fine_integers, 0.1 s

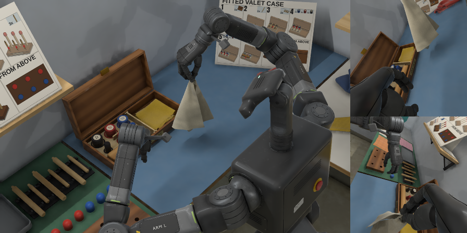R 460 -94 348, -1 0 -100, 43 90 -1, 0, tips 14 40 124, 24 46 124, 6 48 126, -10 43 56, -22 42 51. L 439 167 193, 0 0 -100, -64 77 0, 33, tips 15 -23 125, 24 -70 125, 6 -71 125, -10 -40 66, -22 -39 60. Base. Camera -484 926 1496, 51 -51 -69, -73 -68 -5
46007,-9364,34778,-6865,-30600,77,0,1437,4031,12446,2428,4618,12434,625,4850,12609,-1006,4324,5583,-2166,4159,5113,43924,16679,19267,-10748,29488,40,3269,1539,-2293,12451,2380,-7050,12534,616,-7074,12518,-968,-4002,6578,-2154,-3930,5981,0,0,0

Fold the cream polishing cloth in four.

46013,-9347,34783,-6848,-30606,76,0,1811,6931,11037,1832,3406,11802,449,3288,11637,-1019,4355,5557,-2126,4157,5116,43930,16672,19264,-10747,29489,34,3279,1539,-2303,12451,2339,-7098,12504,605,-7128,12490,-971,-3993,6574,-2158,-3945,5955,2,-2,1
